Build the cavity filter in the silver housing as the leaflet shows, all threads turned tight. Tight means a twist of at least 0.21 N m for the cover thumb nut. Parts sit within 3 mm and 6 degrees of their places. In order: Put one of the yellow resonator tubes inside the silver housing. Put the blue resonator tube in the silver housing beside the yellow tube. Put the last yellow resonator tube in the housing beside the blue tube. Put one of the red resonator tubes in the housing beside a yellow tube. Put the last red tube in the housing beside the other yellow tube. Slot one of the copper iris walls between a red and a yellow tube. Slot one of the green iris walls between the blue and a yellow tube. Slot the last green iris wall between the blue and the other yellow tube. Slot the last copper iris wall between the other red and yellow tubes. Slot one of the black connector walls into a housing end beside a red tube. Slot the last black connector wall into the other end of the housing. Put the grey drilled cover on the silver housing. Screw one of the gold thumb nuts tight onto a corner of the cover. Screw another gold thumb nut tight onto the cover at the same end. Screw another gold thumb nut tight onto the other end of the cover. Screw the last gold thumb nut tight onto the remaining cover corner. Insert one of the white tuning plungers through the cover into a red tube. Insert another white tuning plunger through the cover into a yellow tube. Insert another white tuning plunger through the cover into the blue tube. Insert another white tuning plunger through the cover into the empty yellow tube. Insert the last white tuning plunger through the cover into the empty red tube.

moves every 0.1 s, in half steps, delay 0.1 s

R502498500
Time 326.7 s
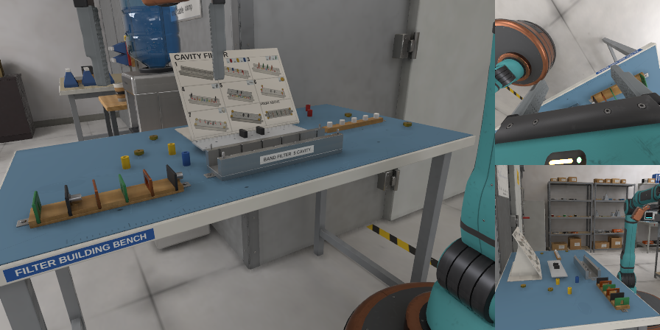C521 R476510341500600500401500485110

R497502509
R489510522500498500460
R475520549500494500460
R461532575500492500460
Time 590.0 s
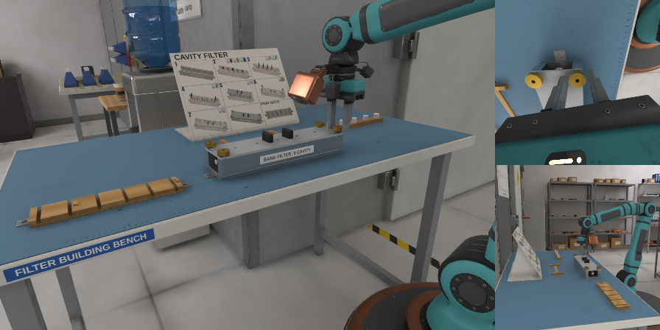C521 R559558462500600500569501428036

R500498500500376500500
R500498500500376500500
R500498498500396498500
R500498498500436498500
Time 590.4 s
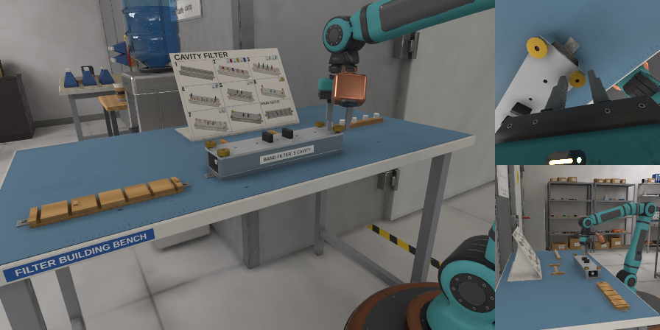C521 R559558462499600500600501497036

hold
hold
R502498498500502500464
hold
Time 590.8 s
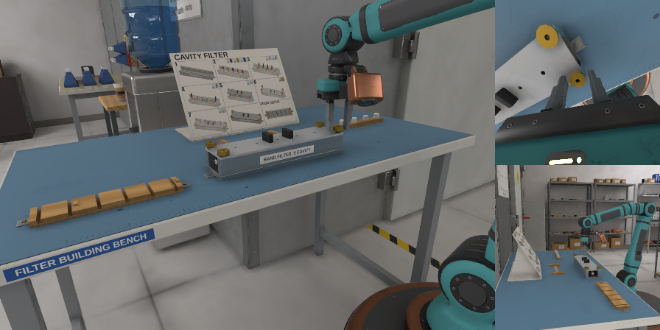C521 R559558462500600500599500516036

hold
hold
R502500498500520500500
R502500498500560500500
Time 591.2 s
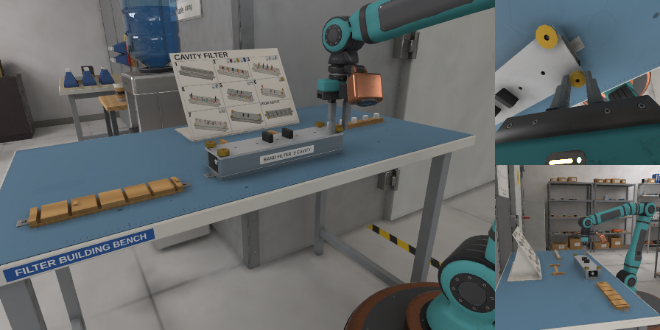C521 R559558462500600500599500515025

R502500498500598500500
R502500498500618500500
R502500498500624500500
R502500498500626500500
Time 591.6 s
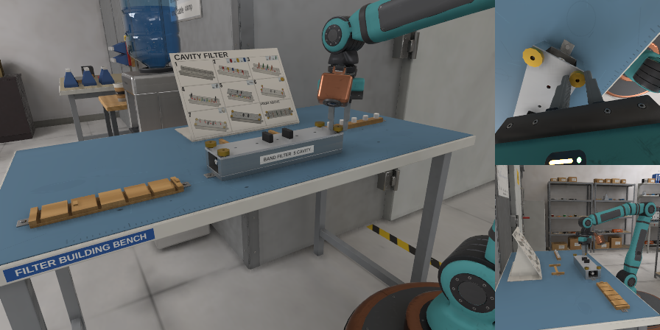C521 R559558462500600500591500458025

R500500498500626500500
R500500498500624500500
R500500498500624500500
R500500498500624500500
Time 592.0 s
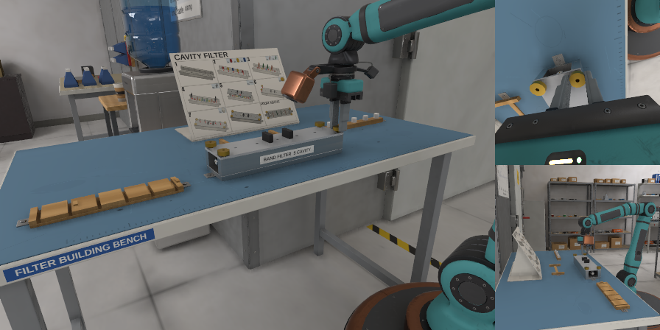C521 R559558462500600500534500406025

R500500498500624500500
R500500498500624500500
R500500498500624500500
R500500498500624500500
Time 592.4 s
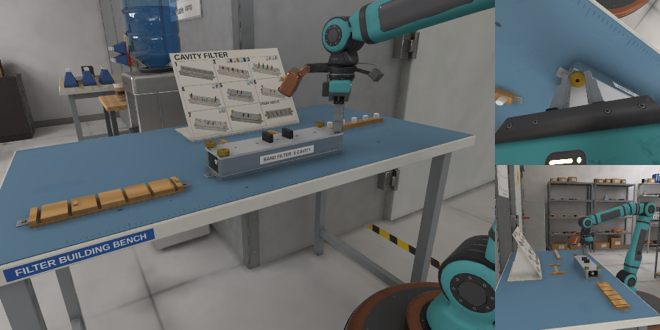C521 R559558462500600500457500410025

R500500500500624500500
R500500500500624500500
R502500500500624500500
R502500500500624500500
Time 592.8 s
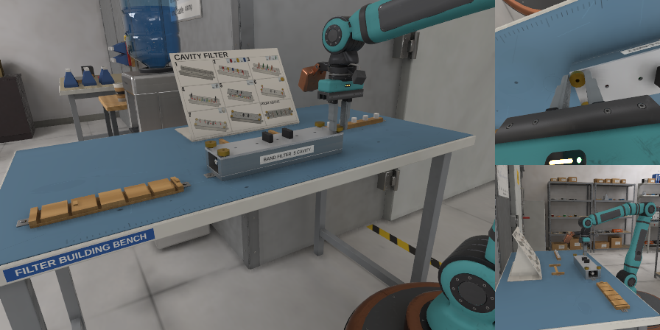C521 R559558462500600500406500466025

R502500500500624500500
R500500498500624498500
R500500498500624498500
R502500500500624498500
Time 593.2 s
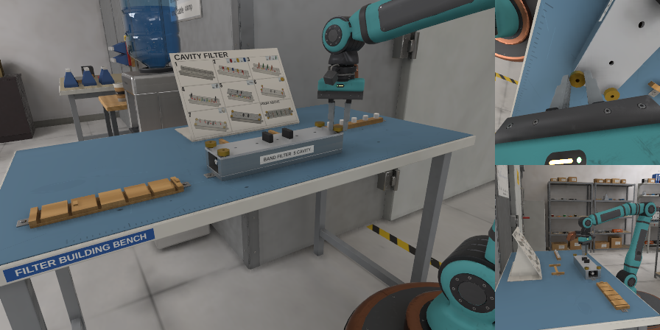C521 R559558462500600500410500543025

R502500500500624500500
R502500500500624500500
R502500500500624498500
R502500498500624498500
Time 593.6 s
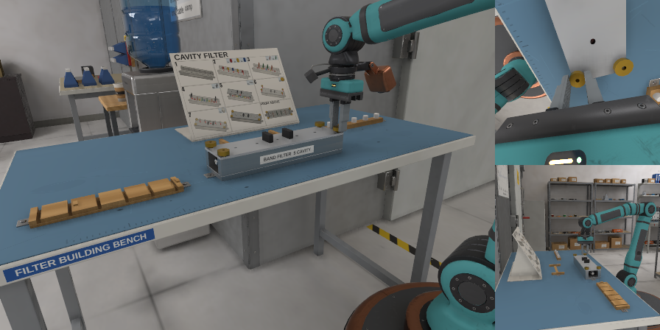C521 R559558462499600500466500594025

R502500498500624500500
R502500498500624500500
R502500498498604500500
R502500498498562500500
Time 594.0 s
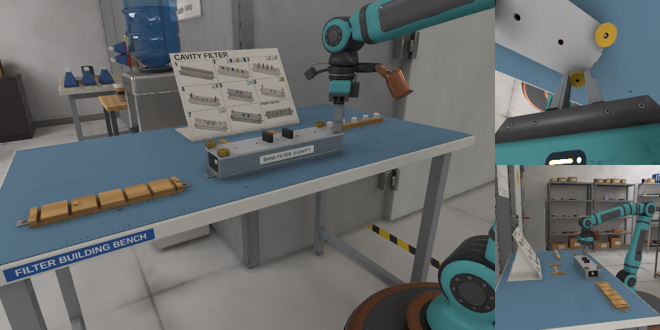C521 R559558462500600500542500591025

R502500498500526500500
hold
hold
hold
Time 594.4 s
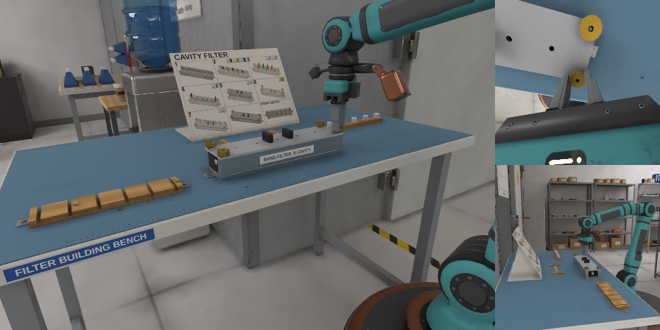C521 R559558462500600500559500581025

R500498498
hold
hold
hold
R502498498500500500511
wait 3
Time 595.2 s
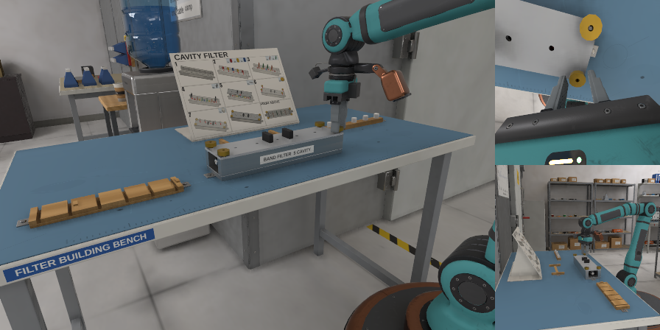C521 R559558462500600500559500581036

R500498498500488500500
R500498498500452500500
R500498500500414500500
R502500500500388500500
R502500498500380500500
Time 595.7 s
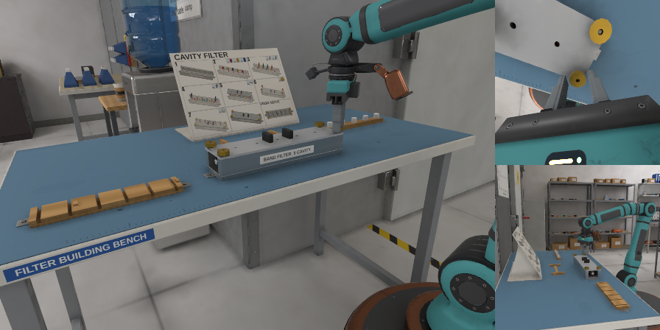C521 R559558462500600500536500593036

R502498498500376500500
R500498498500376500500
R500498498502376500500
R500498498502376500500
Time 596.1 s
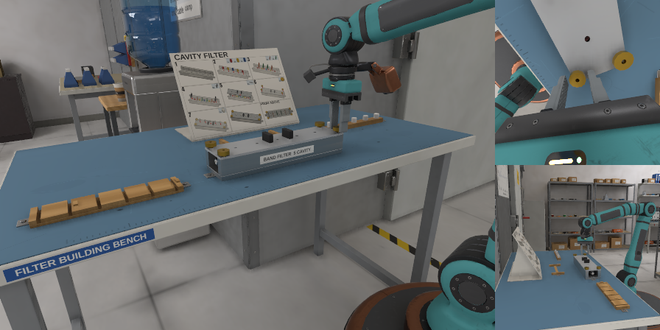C521 R559558462500600499461501592036

R502498498502376500500
R502498498500376500500
R502498498500376502500
R500498498500376502500
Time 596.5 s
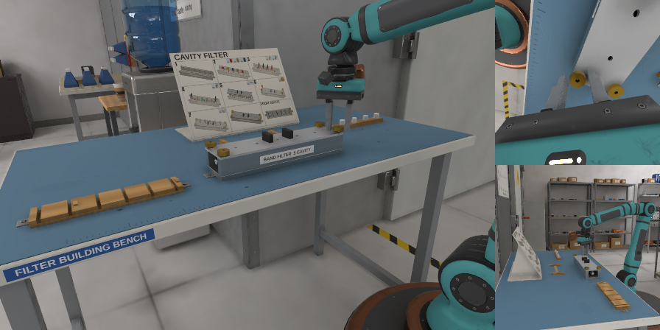C521 R559558462501600500407501538036

R500498500500376502500
R500498500500376500500
R502498500500376500500
R502498498500376500500
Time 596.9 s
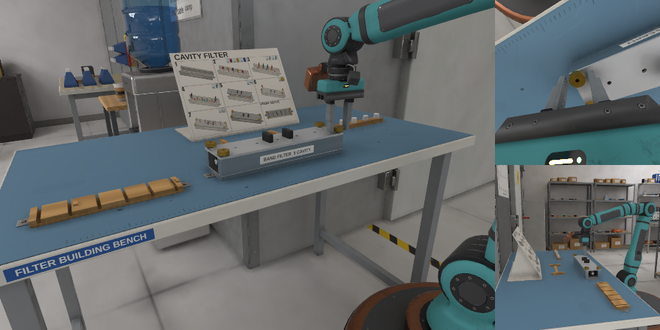C521 R559558462500600500408500461036

R502498498500376502500
R500498498500376502500
R500498498500376500500
R500498498500376500500
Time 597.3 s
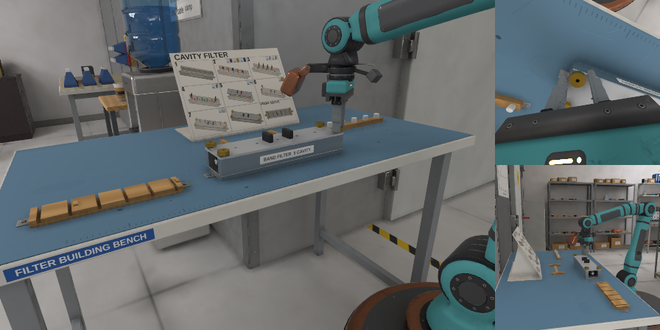C521 R559558462500600500462500407036

R502498498500376500500
R502498500498376500500
R502498500498376500500
R500498500500376500500
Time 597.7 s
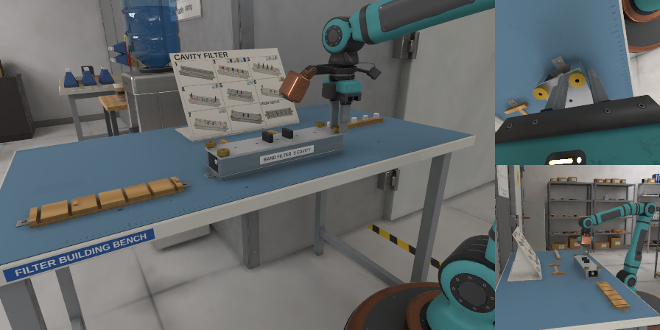C521 R559558462500600501539500408036

R500498498500376500500
R500498498500376500500
R500498498500376498500
R500498498500384500500
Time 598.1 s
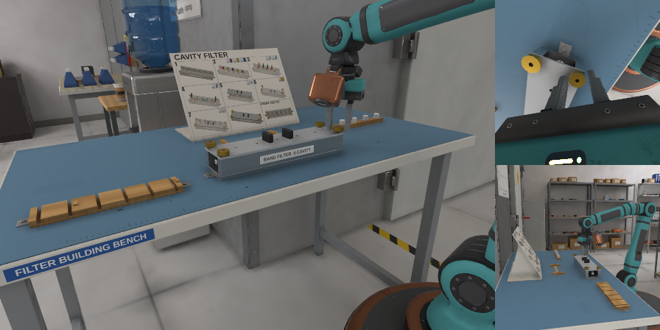C521 R559558462500600500593501462036

R502498498500420500500
R502498498500460500500
hold
R500498498500500498464
